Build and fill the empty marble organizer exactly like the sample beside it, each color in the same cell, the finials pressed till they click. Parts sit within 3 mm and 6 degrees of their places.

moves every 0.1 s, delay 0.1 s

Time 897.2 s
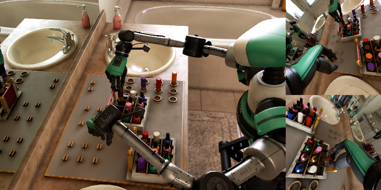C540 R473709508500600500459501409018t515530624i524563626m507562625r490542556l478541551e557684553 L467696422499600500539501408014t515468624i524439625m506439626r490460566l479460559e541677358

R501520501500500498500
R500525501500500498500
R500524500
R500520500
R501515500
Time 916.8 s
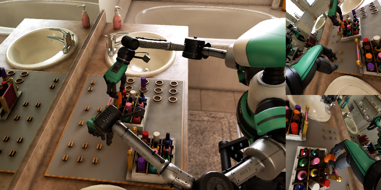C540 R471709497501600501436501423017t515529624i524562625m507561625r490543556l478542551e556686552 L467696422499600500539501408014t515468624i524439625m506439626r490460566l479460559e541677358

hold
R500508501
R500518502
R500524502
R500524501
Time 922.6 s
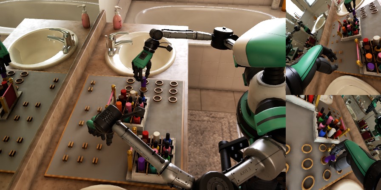C540 R498726548501600501431501428019t515527624i524561626m506561625r490540565l479540559e594688579 L467696422499600500539501408014t515468624i524439625m506439626r490460566l479460559e541677358

Rt501513497m500495498r500500497l501500497
Rr500500497
Rr500500497l500500498
Rt502513497r500500497l500500498
hold
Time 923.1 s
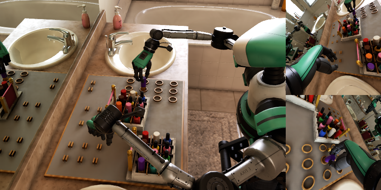C540 R499726548501600501431501428017t514528624i524561626m506562625r490540561l479540555e595688579 L467696422499600500539501408014t515468624i524439625m506439626r490460566l479460559e541677358

Rr500501497l500501498
hold
R500498500l500501498
R500489500r499501498l500501498
R500478499
R499466497500501500500
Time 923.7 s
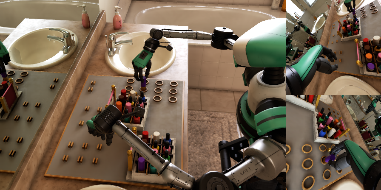C540 R498725548501600501431501428017t515528624i524561626m506562625r490541557l478541552e594688579 L467696422499600500539500408014t515468624i524439625m506439626r490460566l479460559e541677358

R497459493500502500500r500502499
R492457484500503500500
R488460475500503500500
R484468465500503500500
R481477459500504500500
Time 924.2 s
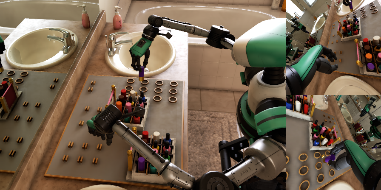C540 R495705542501600501428501430017t515528624i524561626m506562625r490543555l478542551e587685577 L467696422499600500539500408014t515468624i524439625m506439626r490460566l479460559e541677358

R479488454500504500500e468496483
R478494453500503500500e469496481
R478496453500503500500
R478497453500504501500t503514496i498491497
R477498452500504501500t503516495i498490496m500494498
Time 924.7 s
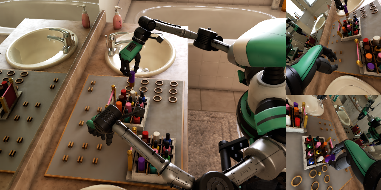C540 R484698519502600501424502435017t515528624i524561626m506562625r490543555l478542551e570683567 L467696422499600500539500408014t515468624i524439625m506439626r490460566l479460559e541677358

R477499453500503501500t503518495i498489496m500493498
R478502453500503501500
R480508456500504501500
R484516464e484501478
R488522474500502500500
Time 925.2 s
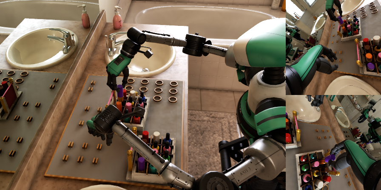C540 R473699494501600501420502440017t515529624i524561626m506561625r490543555l478542551e556682552 L467696422499600500539500408014t515468624i524439625m506439626r490460566l479460559e541677358

R493522487500502500500
R498519495
R500510500
R501503501
hold
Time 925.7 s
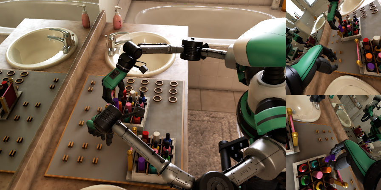C540 R469709487501600502418502442017t515529624i524561626m506561625r490543555l478542551e553685548 L467696422499600500539500408014t515468624i524439625m506439626r490460566l479460559e541677358

hold
hold
R500509501499500500500
R501519501
R501525501499500500500
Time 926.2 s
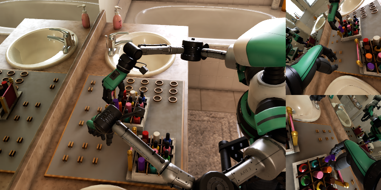C540 R469712487501600501418501442017t515529624i524561626m506561625r490543555l478542551e554686548 L467696421499600500539501408014t515468624i524439625m506439626r490460566l479460559e541677358

R500524500
R500520500
R501515500
R501510500
R500506500
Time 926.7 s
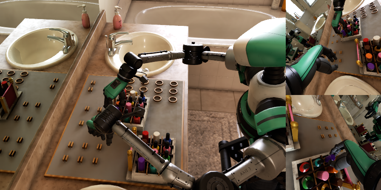C540 R469722487501600500418501442017t515529624i524561626m506561625r490543555l478542551e555692549 L467696422499600500539501408014t515468624i524439625m506439626r490460566l479460559e541677358

R500503500
R500502500t501513497i498492498m500495498
Rt500505499i499497499m500498499
Rt500499500i500501500m500501500
Rt500499500i500501500m500501500
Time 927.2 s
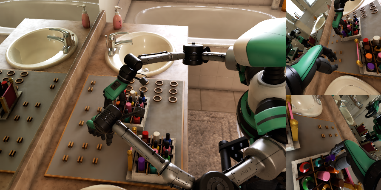C540 R469723487501600500418501442019t515528625i524562626m507562626r490543555l478542551e556692549 L467696422499600500539501408014t515468624i524439625m506439626r490460566l479460559e541677358

Rt500498500i500502500m500502500
Rt500498500i500502500m500502500
Rt500495500i500507500m500507500r500499501l500499501
Ri500507500m500507500r500499502l501498503
Rt500498500r500499505l501498505
Rr500499504
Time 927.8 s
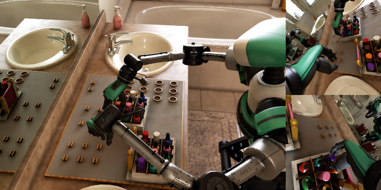C540 R469724487501600500418501442032t515522625i524569626m507570626r490542557l478540553e556692549 L467696422499600500539501408014t515468624i524439625m506439626r490460566l479460559e541677358

Rt500501500r500499506
Rr500499505l500500502
Rr500499504
Rr500500502l500500502
Rr500500501
R501498500l500500502
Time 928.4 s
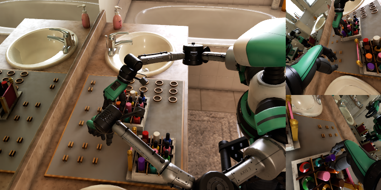C540 R469724487501600500418501442032t515523625i524570626m507571626r490540565l478539558e556692549 L467696422499600500539501408014t515468624i524439625m506439626r490460566l479460559e541677358

R501488501
R502477504500499500500t500501500i500499500m500499500
R507475518500493501500e505489512
R513481533500487501500e514493522
R517489544499483501500m500499500e520498525
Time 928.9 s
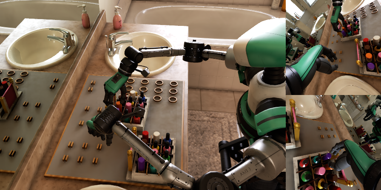C540 R471716492500600500422500437031t515524625i524570626m507570626r490540566l478539560e556690551 L467696421499600500539501408014t515468624i524439625m506439626r490460566l479460559e541677358

R519495548499481501500
R519497549499480501500
R519499548499480500500
R519498548499481500500
R518500549499481500500
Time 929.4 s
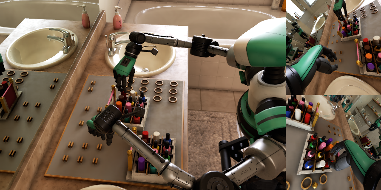C540 R481713516499600498448498415030t515524625i524570626m507569626r490540566l478539560e567690563 L467696422499600500539501408014t515468624i524439625m506439626r490460566l479460559e541677358

R517508546499480500500
R516517540499481500500
R511529527499487500500
R506536515500493500500e506508503
R502532506500497499500
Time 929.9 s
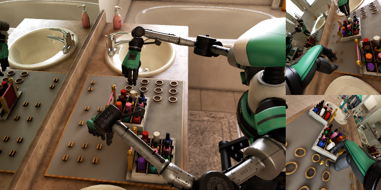C540 R488722536499600495475495403030t515524625i524570626m507569626r490540566l478539560e572692566 L467696422499600500539501408014t515468624i524439625m506439626r490460566l479460559e541677358

R501522502
R500511500500500500500
hold
R500500500
hold
hold
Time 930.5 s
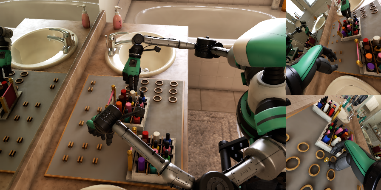C540 R488730537499600495476495403030t515524625i524570626m507569626r490540566l478539560e573694567 L467696422499600500539501408014t515468624i524439625m506439626r490460566l479460559e541677358

R500510500
R500520500
R501522500
R500518500t500503500i500495500m500497500
R500512500t500505500i500493500m500494500
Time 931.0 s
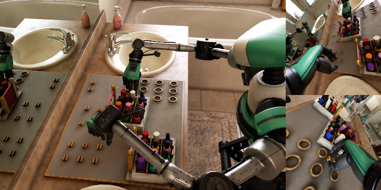C540 R489737537499600495476495403030t515524625i524569626m507569626r490540566l478539560e574697566 L467696422499600500539500408014t515468624i524439625m506439626r490460566l479460559e541677358

R500508499t500505500i500492500m500494500
R500503499t500505500i500492500m500494500
Rt500505500i500492500m500494500
R501500500t500505500i500492499m500494500
Rt500500499i499497499m500494500
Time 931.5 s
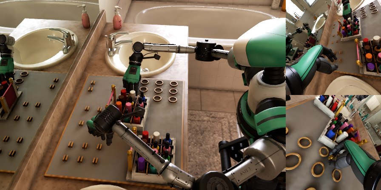C540 R488740537499600495476495403013t515531625i524558627m507559626r490540566l478539560e574698566 L467696422499600500539501408014t515468624i524439625m506439626r490460566l479460559e541677358

Rm500494500
Ri499499499m500496499
Rt500508499i500495499m500499499
Rt500513498i499494499m499498498r500500497l501500497
R500499500
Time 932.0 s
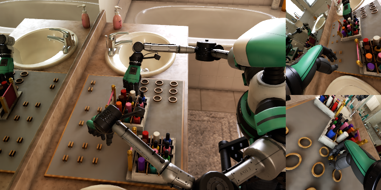C540 R489740537499600495476495403010t515530624i524556626m507555626r490540566l478539559e574698566 L467696422499600500539501408014t515468624i524439625m506439626r490460566l479460559e541677358

Ri499494498m500496498r500500497
Rt502509498r500500497l501501498
Rl501501498
Ri498494498r500500497l500500498
Rm499496498r500500497l500500498
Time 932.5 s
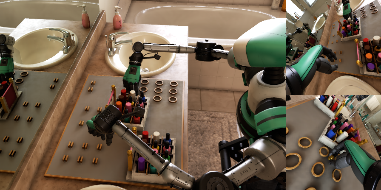C540 R488740537499600495476495403009t514532625i525555626m507556626r490540561l479540555e574698566 L467696422499600500539501408014t515468624i524439625m506439626r490460566l479460559e541677358

hold
Rr500501498l500501498
R500498500
R500488500
R500475499r499501499l500501499
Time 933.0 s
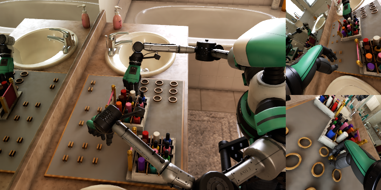C540 R488740537499600495476495403009t514532625i524556626m506555625r491541558l479541552e574698566 L467696422499600500539500408014t515468624i524439625m506439626r490460566l479460559e541677358

R498462496500505500500
R496456492500510500500
R490454483500514500500e496484502
R484457474500516500500
R477466464500517500500
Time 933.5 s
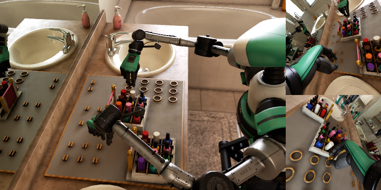C540 R485719532499600496462495408009t514532625i524556626m506555625r490542557l478542552e573692567 L467696422499600500539500408014t515468624i524439625m506439626r490460566l479460559e541677358

R473477458500518500500
R471485454500518500500
R471490453500517501500t502511497i498493497r500501499
R470493452500517501500t503513496i498492497m500495498
R471495453500517501500r500501499e475491473
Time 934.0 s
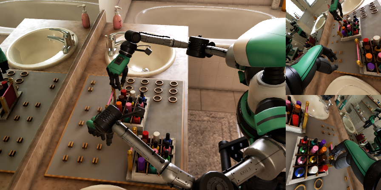C540 R471710509497600497435496424009t514532625i524556626m506555625r490542556l478542551e562688559 L467696422499600500539500408014t515468624i524439625m506439626r490460566l479460559e541677358

R473498457500516501500e477490473
R477502463500514501500
R484509476500509501500
R492513488500505500500
R497511496
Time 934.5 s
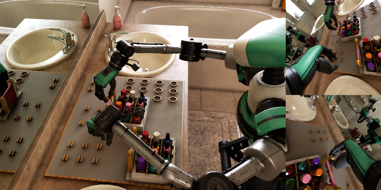C540 R459711491496600498419496441008t515532624i524556626m506555626r490543556l478542551e552685546 L467696421499600500539501408014t515468624i524439625m506439626r490460566l479460559e541677358

R500504499
R501500500500500501500
hold
hold
hold
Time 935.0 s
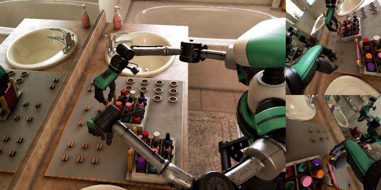C540 R459713491496600498419495442008t515532624i524556626m506555626r490543556l478542551e552686545 L467696422499600500539501408014t515468624i524439625m506439626r490460566l479460559e541677358

R500502501
R501505501
R501505501
R500504500
R500503500
hold
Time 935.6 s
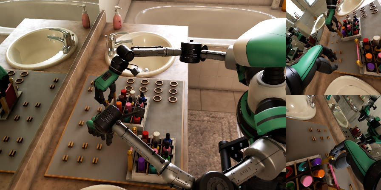C540 R459715491496600498419495442008t515532624i524556626m506555626r490543556l478542551e552687545 L467696422499600500539501408014t515468624i524439625m506439626r490460566l479460559e541677358

R500502500
hold
hold
hold
Rt501512497m500496498
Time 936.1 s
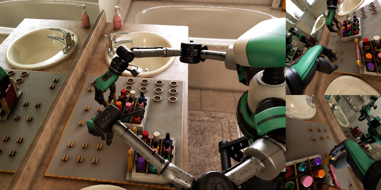C540 R459715491496600498419496442008t515532624i524556626m506555625r490543556l478542551e552687545 L467696422499600500539501408014t515468624i524439625m506439626r490460566l479460559e541677358

hold
hold
R501501500t501509498i498493498m500497499
R501503500
R500505500
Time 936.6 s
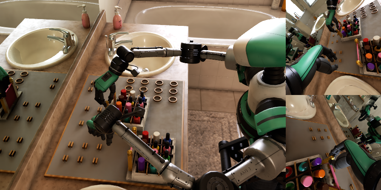C540 R459715491496600498419495442009t514532625i524556626m506555626r490543556l478542551e552687545 L467696422499600500539501408014t515468624i524439625m506439626r490460566l479460559e541677358

R500506500
Rt502511497i499493497
Rt502512497m499496498
Rt503513496i498493497
hold
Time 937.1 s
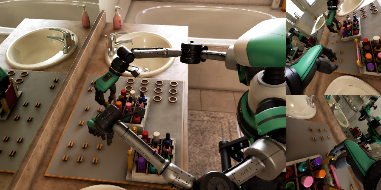C540 R459716491495600498419495442008t514532625i525555626m506555626r490543556l478542551e552688545 L467696422499600500539501408014t515468624i524439625m506439626r490460566l479460559e541677358

R500506501t503516495i498491497m500495497
R500507501t505526490i497486494m500490494r500500501
R500509501t506533485i496482491m499486492
R499511500
R499513500i493485493r500501499
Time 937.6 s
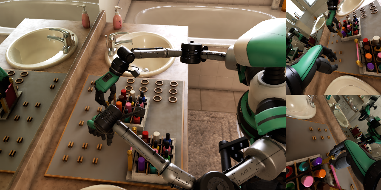C540 R459716491495600498419495442004t513534624i527553625m505554624r490543557l478542551e552688546 L467696422499600500539501408014t515468624i524439625m506439626r490460566l479460559e541677358

R498513499t506530487i492489496
R497514499
Ri494485493
hold
hold
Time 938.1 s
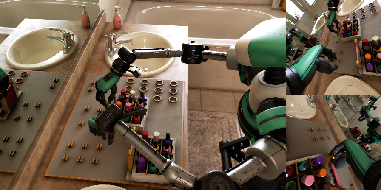C540 R460717491495600497419494442002t512536623i523558627m502550622r490543556l478542551e553689546 L468695422499600500539501408014t515468624i524439625m506439626r490460566l479460559e541677358

R497509499
R497503499
R497499499
R498496499
R498495499
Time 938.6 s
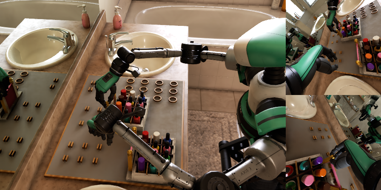C540 R460717491496600498419496442003t512536623i521559627m502549622r490543556l478542551e552688546 L467696422499600500539500408014t515468624i524439625m506439626r490460566l479460559e541677358

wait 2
Rt504524490i499483493m502494496
Rt501508498i500494499m501498499
Rt500499500i499501500m500501500
Ri499501500m499501500
Rt500499499i499502499m499502499
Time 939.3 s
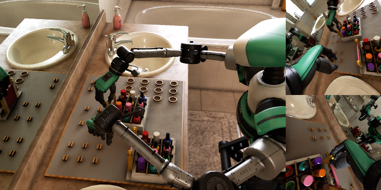C540 R459716491496600498419496442007t513532624i522560627m503550623r490543556l478542551e552688545 L467696422499600500539500408014t515468624i524439625m506439626r490460566l479460559e541677358

Rt500500499i499502500m499503500
Rt501497499i500506499m500508501r500498502l500499501
Rt502492500i501510499m500516502r500499503l501497503
Rt502490500i502509499m502515502r500498507l501498505
Rt501495501i502505500m503510502
